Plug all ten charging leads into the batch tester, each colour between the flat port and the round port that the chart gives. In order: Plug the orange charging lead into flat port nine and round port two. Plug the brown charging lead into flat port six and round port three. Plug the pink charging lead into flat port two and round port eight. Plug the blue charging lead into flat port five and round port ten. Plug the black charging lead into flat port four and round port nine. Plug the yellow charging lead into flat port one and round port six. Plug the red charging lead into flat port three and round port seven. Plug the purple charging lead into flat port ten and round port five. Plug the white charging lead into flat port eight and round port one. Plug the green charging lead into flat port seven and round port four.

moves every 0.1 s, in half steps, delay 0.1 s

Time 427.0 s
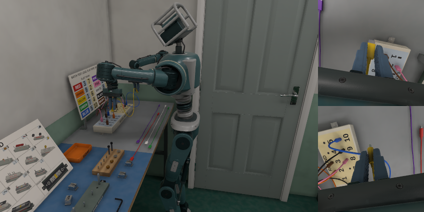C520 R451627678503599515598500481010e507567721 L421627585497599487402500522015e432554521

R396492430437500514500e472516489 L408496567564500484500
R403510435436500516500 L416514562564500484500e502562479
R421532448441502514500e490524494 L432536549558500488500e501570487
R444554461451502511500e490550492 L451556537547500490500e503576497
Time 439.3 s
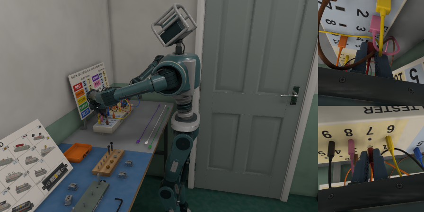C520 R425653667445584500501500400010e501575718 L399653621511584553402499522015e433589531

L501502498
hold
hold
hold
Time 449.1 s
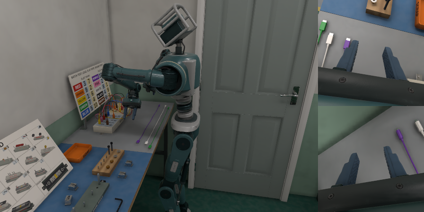C520 R483640706505568573591526469046e513565723 L451641570485568429402500521046e431561551

R565574542517488455500e499560497 L552574449474500505500
R550572532512494470500e510568497 L540568464486500503500
R537562521506498483500e506550496 L528558479493500502500
R517544511503498493500e498530495 L513542488
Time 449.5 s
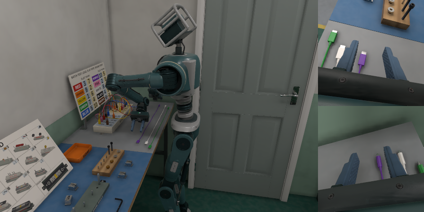C520 R496656714517555582598502479046e513576722 L462656560483555418402500521046e434577559

R507528505e497516497 L507526494
Re496504499 L503512499
hold
hold
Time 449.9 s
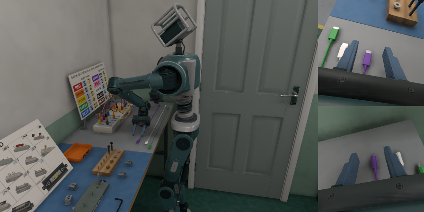C520 R497661715517554582598500480046e512581721 L463661559482554418402500521046e435582561

R500500500
hold
hold
L498498499
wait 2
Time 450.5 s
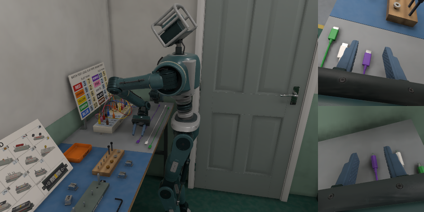C520 R497661715517554582598500480046e512581722 L463660559483555418402500521046e435582561

R500506500500500500478 L499506502500500500482
R500512500500500500471e503510499 L501512503500502500475
R499518502 L501518503
R500524504 L500524504500504500500
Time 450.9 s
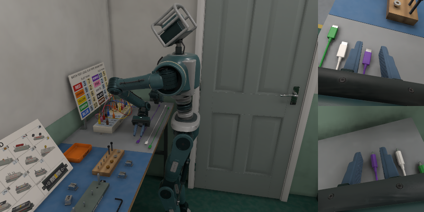C520 R497663715517554582598500480028e512582721 L463662559482555418402500521027e435583561

R499530504 L500530504500506500500
R501532503500498500500e500522496 L501532503
R501528503e501520496 L499528502500502500500
R501522503e503516497 L499522502500502500500
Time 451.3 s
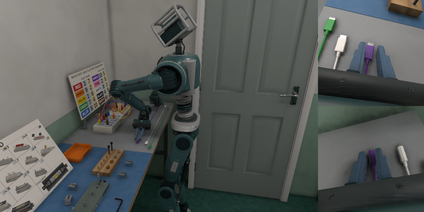C520 R498670716517554582598500480017e511587720 L463669560479554419403500524021e438589563

R497514501 L499516502
R500508500 L500510500
R500506500
hold
